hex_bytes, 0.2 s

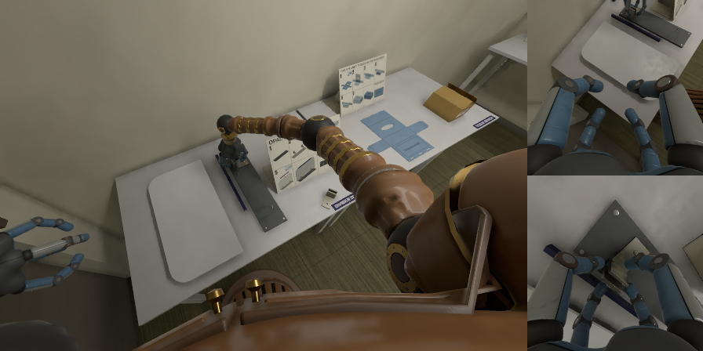R -159 870 649, 0 100 2, 48 2 -88, 60, tips 0 -40 179, 37 0 178, 0 40 179, -37 0 178. L -520 541 132, 22 79 57, 90 -39 19, 65, tips 0 42 178, 42 0 179, 0 -42 179, -42 0 179. Base. Head -14 57. Camera 923, 0 84 54, 100 0 0

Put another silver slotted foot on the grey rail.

800800800800800800B3E8008008008008008008008008007F48007F9800800800800800800AB1800800800800800800800800800800800800800800800800800
